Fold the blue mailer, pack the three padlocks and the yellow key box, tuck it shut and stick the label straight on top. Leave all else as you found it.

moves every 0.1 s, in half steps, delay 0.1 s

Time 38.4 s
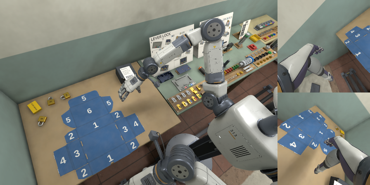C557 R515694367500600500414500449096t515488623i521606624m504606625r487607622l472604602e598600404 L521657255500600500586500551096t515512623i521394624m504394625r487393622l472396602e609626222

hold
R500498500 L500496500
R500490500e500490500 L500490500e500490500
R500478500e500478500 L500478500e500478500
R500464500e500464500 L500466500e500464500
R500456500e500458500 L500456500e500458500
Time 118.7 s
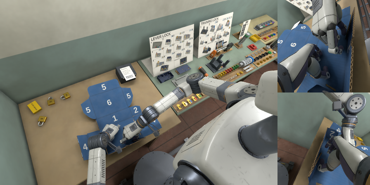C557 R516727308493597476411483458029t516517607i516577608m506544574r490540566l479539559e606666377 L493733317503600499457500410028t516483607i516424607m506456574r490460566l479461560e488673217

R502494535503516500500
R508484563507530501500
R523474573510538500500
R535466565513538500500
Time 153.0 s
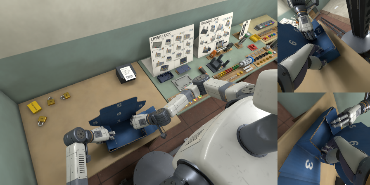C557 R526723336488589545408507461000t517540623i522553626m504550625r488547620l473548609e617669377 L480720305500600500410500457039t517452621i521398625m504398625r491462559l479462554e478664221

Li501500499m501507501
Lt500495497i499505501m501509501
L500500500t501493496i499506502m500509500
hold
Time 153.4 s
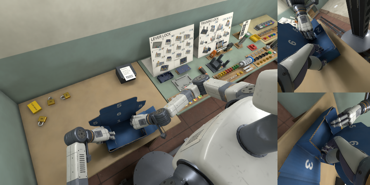C557 R526723336488589545408507461000t517540623i522553626m504550625r488547620l473548609e617669377 L480720305500600500410500457035t518452619i522399625m505404626r491462559l479462554e478665221

Lt499499501i499507501m499511500
Rt496522490 Lt499498501i500514502m499512500
Lt499496501i502514502m498507503
Lt499493498i502512501m497506503
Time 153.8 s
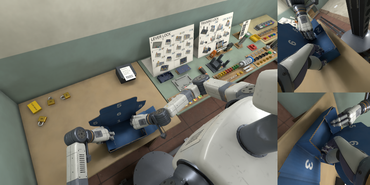C557 R526723336488589545408507461000t517540623i522553626m504550625r488547620l473548609e617669377 L480720305500600500410500457026t517452622i522411627m503412627r491462559l479462554e478664221

Lt499492497i502513501m497506502
Lt498494497i501514500m498507502
Lt498498498i501514499m500508501
Rt495521490r501498499 Lt498501499i500513499
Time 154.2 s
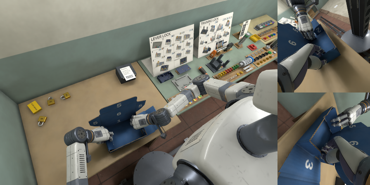C557 R526723336488589545408507461000t517540623i522553626m504550625r488547620l473548609e617669377 L480720305500600500410500457020t516452622i524419628m500417630r491462559l479462554e478664221

Lt498502499
hold
hold
Lt502492499
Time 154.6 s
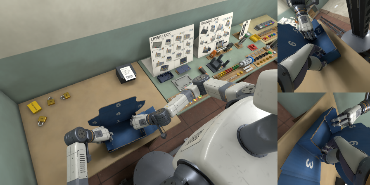C557 R526723335488589545408507461000t516539623i522553626m504550625r488547620l473548609e617669377 L480720305500600500410500457021t515457622i524423627m501420630r491462559l479462554e478664221

L498506499t504490498
L498512499t504491498
L498516499
Lt502493498
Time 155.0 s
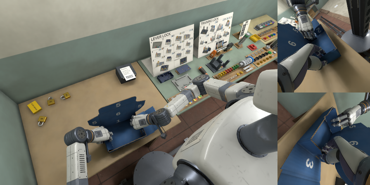C557 R526723335488589545408507461000t516539623i522553626m504550625r488547620l473548609e617669377 L480721305500600500410500457018t517455623i524423627m501420630r491462559l479462554e478665221

L501510498t501493498
hold
hold
Lt500493497i496513498m503509498
Li497512498m503511497
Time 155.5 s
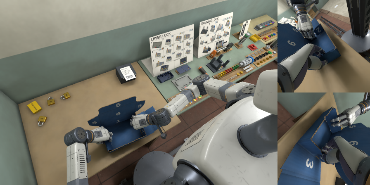C557 R526723335487589545408507461000t516539623i522553626m504550625r488547620l473548609e617669377 L480721305501600500410501457017t517455623i524424627m502422629r491462559l479462554e478665221

Rt495522491m500497499 Lt500492497
Li499509499m501506499
L497508500499500502500t501490497
hold
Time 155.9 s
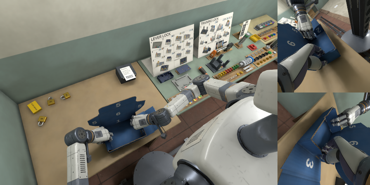C557 R526723335487589545408507461000t516539624i522553626m504550625r488547620l473548609e617669377 L480721305501600500410501457016t516456623i522425627m503424629r491462559l479462554e478665221

hold
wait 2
L500512500
L500516500
hold
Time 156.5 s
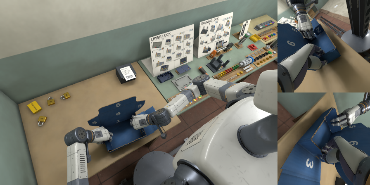C557 R526723335487589545408507461000t516539624i522553626m504550625r488547620l473548609e617669377 L480721305500600500410500457015t516456624i522426627m503425629r491462559l479462554e478665221

L500514500
Lt502490497r499500499
hold
Lr498501499
Li499511499m501512497
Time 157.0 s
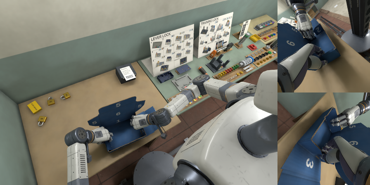C557 R526723335487589545408507461000t516539624i522553626m504550625r488547620l473548609e617669377 L480722305500600500410500457015t517456624i522427627m504426628r489463559l478463554e479665221

L498514499i499509500r499501499
Lr501500499
Lt501489495m500509498r502499499
Lt500488495i499507499r502499500
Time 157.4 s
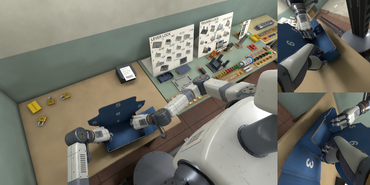C557 R526723335487589545408507461000t516539624i522553626m504550625r488547620l473548609e617669377 L481722305500600501410500457014t517457624i522428628m504428628r490463558l478463554e479665221

Lm500508498r502499500
Rt494521490 Lr501499501
hold
hold
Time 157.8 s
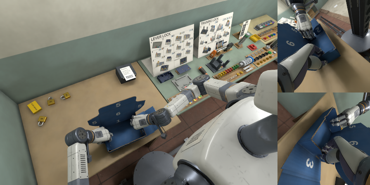C557 R526723335487589545408507461000t515539624i522553626m504550625r488547620l473548609e617669377 L481722305500600501410500457013t516456624i522428628m503428628r492461558l479463554e479665221

hold
L498506499494500508500
L500502500490500515500
L500496500489500520500
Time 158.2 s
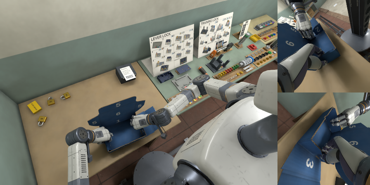C557 R526723335488589545408507461000t515539624i522553626m504550625r488547620l473548609e617669377 L481722305495600498410495458013t516456624i522428628m503428628r492461559l479463555e478665221

L499492502492498517500t502489496r498501500
L499492502496498512500
Lt502488495
L500498500499500502500t502487495i499507499
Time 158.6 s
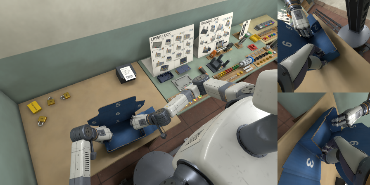C557 R526723335488589545408507461000t515539624i522552626m504550625r488547620l473548609e617669377 L480720305487599495411486457014t517457624i522429628m503428628r490462559l479463555e477664222

Rr500496498 Li499508499
hold
Li500512497m501511498
Lt501487495i500512498
Li500511498m500509498
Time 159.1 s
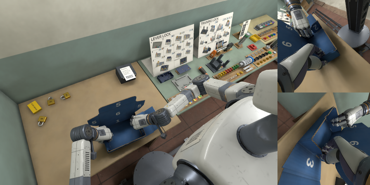C557 R526723335487589545408507461000t515539624i522552626m504550625r487547620l473548609e617669377 L480720305488599494411486457013t517458625i522431627m504430628r490462559l479463555e477664222

Li500509499
Lm500508498
Lt500485494i499509498
Rr502495498
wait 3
L498512499506500487500
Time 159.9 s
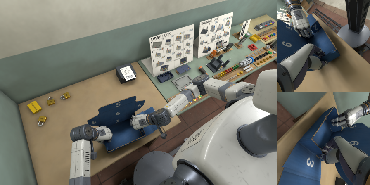C557 R526723335487589545408507461000t515539624i522552626m504550625r488547621l473548609e616669377 L480720305488599494411486457013t516458625i522431628m503430629r490462559l479463555e477664222

L497520497510500475500
L496518499510500478500
hold
Lt502486494
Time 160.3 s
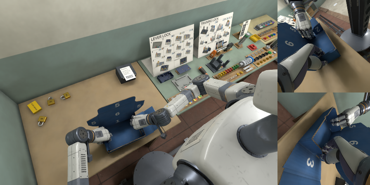C557 R526723335487589545408507461000t515539624i522552626m504550625r488547621l473548609e616669377 L480722305500600500410500457012t516458624i522431627m503431628r490462559l479463555e478665221

Lr500501499
hold
Li499511498m501511497
Rt496521491i498483493r501494496 Lr500501499
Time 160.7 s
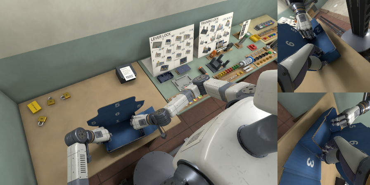C557 R526723335487589545408507460000t515539624i522552626m504550625r488548621l473548609e616669377 L480722305500600500410500457011t517458624i522432627m503432628r490462559l479463555e478665221

L500508500i499510498
Ri499482492 Lt501484494
Ri500481491r501495497
Lt500484494r500499500
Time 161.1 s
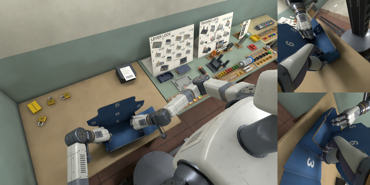C557 R526723335488589544408507460000t514538624i521551626m504550625r489548620l473548609e616669377 L480722305500600500410500457011t517458624i522433628m504433628r490463558l479463554e478665221

Lr499499501
Ri498485493m501497498r500496497
hold
hold
Lt500493497i500495501m500495500r501500500
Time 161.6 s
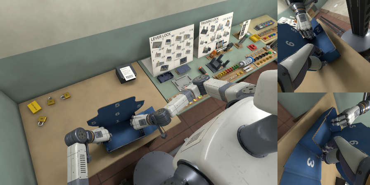C557 R526723335488589544408507461000t514538624i520551626m504550625r488548620l473548609e617669377 L480722305500600500410500457010t516458624i522433628m504433628r490462558l478463555e479665221

Rt497522491i499483492r501496498 Lt501489494i500486501m500489501
Lt500488494i499486501m500486502r501500500
Lt500485493i499486500m501486502
Lt500481491i500486499m501486501
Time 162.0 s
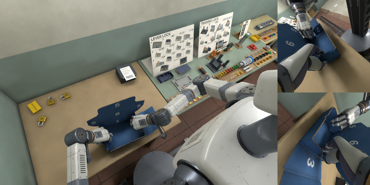C557 R526723335488589544408507461000t514538624i520551626m504550625r488548620l473548609e616669377 L480722305499600501410500457025t516457623i521417629m504417631r491462558l479463555e478665221

Lt500478489i501487498m501485500r499501501
Lt501476488m499487499r499501502
Lt500475488i501497499m498490498r498501502
hold
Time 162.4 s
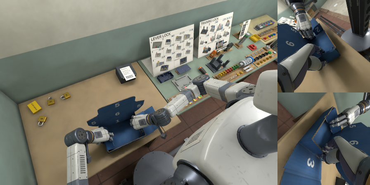C557 R526723335488589545408507461000t514538624i520551626m504550625r488548620l473548609e617669377 L479722305499600501410499457038t516455622i522405627m504401630r490462559l479463555e478665221

Rt498523491
hold
hold
L506502502504500483500
L506492502511500468500
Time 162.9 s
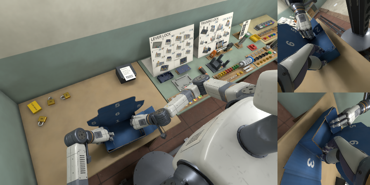C557 R526723335488589545408507461000t514538624i520551626m504550625r488548620l473548609e617669377 L479722305499600501409499457039t516454623i522404627m502397629r489462560l478463555e479665220

L505482504515500459500
Rt499522490m500498499r500498498 L505474504517500460500t502504501i500506502m501507500r502500497
L509468505517500460500t503512503i500506502r503499496
Rt497524489i499480490m500498499r499504502 L507462503516500461500t505513503r501499498
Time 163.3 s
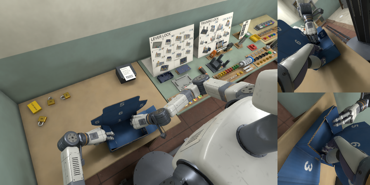C557 R526723336488589545408507461000t515538624i520552626m504549624r489545618l473548609e617669377 L481718305524596512413527459030t517449620i522405627m503401629r490463559l478463555e480667221

Rt497523490i499481491r500502501 L494454498511500473500t503513501i500502500
L481446492t500505500i500498500r499500501
Rr500501501 L467442486498500506500t496497498i500496499
L457444480493498515500t495494498i500494499m500499500
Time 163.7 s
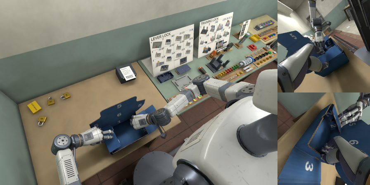C557 R526723336488589545408507461000t515539624i521552626m504550625r488548619l473548609e617669377 L480708305538591518418542461040t520462622i522410628m503404629r491462558l479463555e478665221

L434456467489498520500t497496498i499494499m500498498
L416472458489498520500t500499499i499494498e469454485
L415488459492496517500i500494499m501498498
L430496466493498512500i500494498m501499498
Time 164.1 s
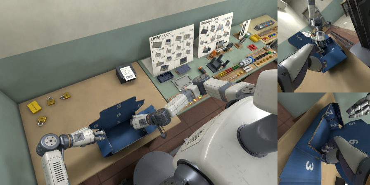C557 R526723335488589545408507461000t514539624i521552626m504550625r488549620l473548609e617669377 L464700297524596512414527458039t516457620i521404627m504402627r491462558l479463555e473656217

L459500480i500494498
L483500492497500503500i500496498
Li500500499
Li500503500
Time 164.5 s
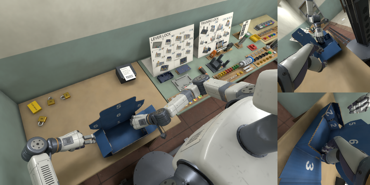C557 R526723335488589545408507461000t514539624i521552626m504550625r488549620l473548609e617669377 L459700294522597510413524457042t517457620i521399625m504402625r491462558l479463555e472655217

hold
Lt500496501i500505501m500505500r500500507l501500506
Lt500495501i500505500
Lt500496501r499500507l499500506
Li500502500r498499507l499500506
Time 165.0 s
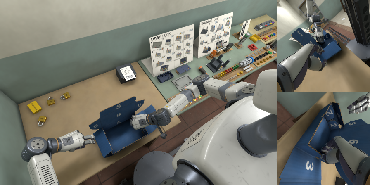C557 R526723335488589545408507461000t514539624i521552626m504550625r488549620l473548609e617669377 L459700294521597510413524456033t517454621i521406625m504406625r491462564l479463560e472655217

Lt500500501r498499507l499499506
Lr499499507l499499506
Lr499498508l499498507
Lr500497508l499498507
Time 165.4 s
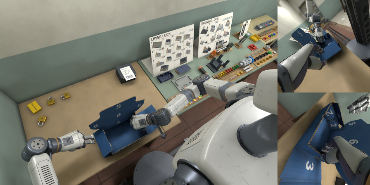C557 R526723335488589545408507461000t514539624i521552626m504550625r488549620l473548609e617669377 L459700294521597510413524456031t517453622i521407626m504407625r488461574l477462569e472655217

Lr500497508l500497506
Lr500496508l500496506
Lr500496507l500496506
Rt499523490 Lr500495507l500496506
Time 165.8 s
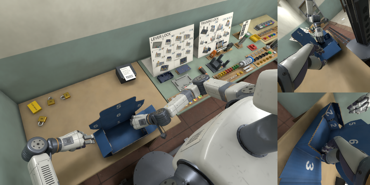C557 R526723335488589545408507461000t514539624i521552626m504550625r488549620l473548609e617669377 L459700294521597510413524456031t517453622i521407626m504407625r488457584l476458576e472655217

Lr500495507l500495506
L500504500r500494507l500495506
L505518497504496495500r500494507l500494505
L512536489506494489500r500493507l500496505
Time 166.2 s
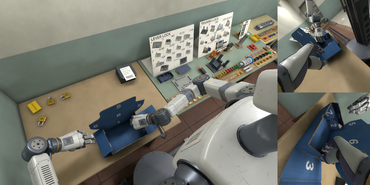C557 R526723335488589545408507461000t515539624i521552626m504550625r488549620l473548609e617669377 L459701294522597511413524456031t517453622i521407626m504407625r488451593l476452584e472655217

L521556481510492485500r500492506l501497504
L525564482512490482500r500492506l500498503
L535562492513492477500r500491505l500498503
L541548510514496476500r500491505l500498503
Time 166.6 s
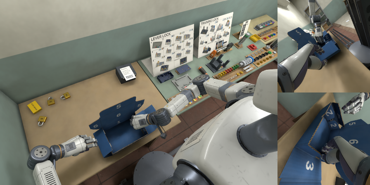C557 R526723335488589545408507461000t515539624i521552626m504550625r488549620l473548609e617669377 L465712291533592520420539454031t517453622i521407626m504407625r488439602l477448590e478661214

L545532521512500479500r500491505l500499503
L545518526507502485500r500492504l501499503
L544508525505502491500r500494503l501498503
L544504525r500496503l500498503
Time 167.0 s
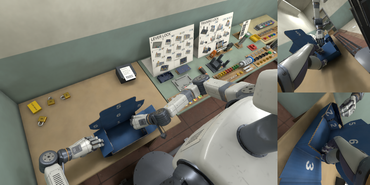C557 R526723335488589545408507461000t515539624i521552626m504550625r488549620l473548609e617669377 L473716296543587525425550456031t517453622i521407626m504407625r488430607l477446593e482667217

L541506525499500502500m499499500r500497503l500498503
L540512524495500506500r500497503l500498503e505504494
L532514521492500517500r500497503l500498503
L524514514487500523500t500498499l500497503
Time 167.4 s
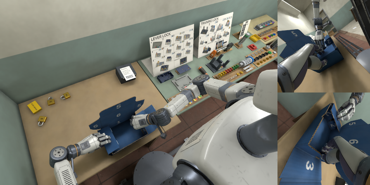C557 R526723335488589545408507461000t515539624i521552626m504550625r488549620l473548609e617669377 L481718300541588524424548456032t517453622i521407626m503406625r488425611l477443597e483668216

L514512508485498529500t500497498m501500500r499499503
L509510505482498532500r499500503l500497502
L506510502481500533500t500497498r499501503l500497502
L507514503478500534500t500496497r499501503
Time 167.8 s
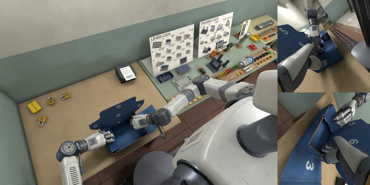C557 R526723335488589545408507461000t515539624i521552626m504550625r488549620l473548609e617669377 L483719302523596515417527451030t517452621i521407626m504406625r488421615l477442599e481665214

L509522505476500532500r500500502l500495503
L510530503476500532500
L510540503476502530500t499502503r501493502l499494503
Rt500523490m500498499r500499499 L509548502477502525500t499501503r502491501l498491504
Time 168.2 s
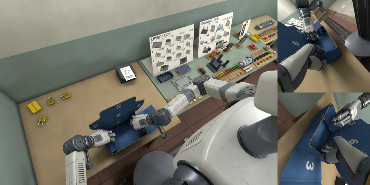C557 R526723335488588545408507461000t515539624i521552626m504550625r488549620l473548609e617669377 L483720302500600505414502449030t518452619i521407626m504406625r487420617l479446597e479663214

L506548499480500515500t499498502r502490501l498491504
Lt499494499r500495501l497492504
Lt500490496r499498502l497492505
Lt499494497r499499502l498492505
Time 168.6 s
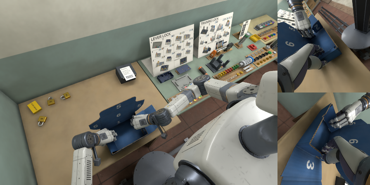C557 R527723335488588545408507461000t515539624i521552626m504551625r488549620l473548609e617669377 L483721303489599501414491449034t516456624i521407626m504406625r488409620l479450590e479663215

hold
L498534493t502497498i500504500m500504500r499505501l499497504
Lt502497498i500514501m499512500r499511501l498493505
Lt503497498i502510501m498507502r497508502l499493505
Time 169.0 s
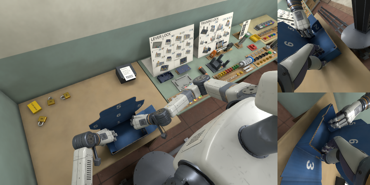C557 R527723335488589545408507461000t515539624i521552626m504551625r488549620l473548609e617669377 L483722303489599500414491449033t516457623i521409626m504408625r487412621l478451588e479663215

Lt503495497i502507501m499506503r498507502l497494505
Lt503492496i502506501m500506502r499508501l498497504
Lt503488495i501506501m500509501r500509501l498499503
Rt501522490m500497499 Lt503483493i500506501m500510500r501509500l499501503
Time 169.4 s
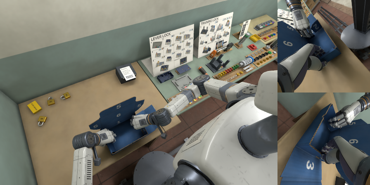C557 R526723335488589545408507461000t515539624i521552626m504551625r488549620l473548609e617669377 L483722303489599500414490449022t516457622i523420627m503419628r485423623l478451585e479663215

Lt504479491i499506501m500510500r501509500l499503502
Lt504477489i498508500m501510499r501510499l500504501
hold
Lt500493498i498513498m501510498r501510498l499500503
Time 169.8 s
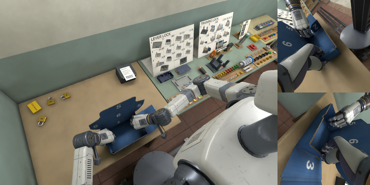C557 R526723336488589545408507461000t515539624i522552626m504551625r488549620l473548609e617669377 L484723303489599498414490451015t517457623i522426628m503427629r486430624l478453584e479664216

Lt500489497i499512498
Lt500485495l499498504
Lt501479492l499496505
L492526491494498495500t501475490l499494506
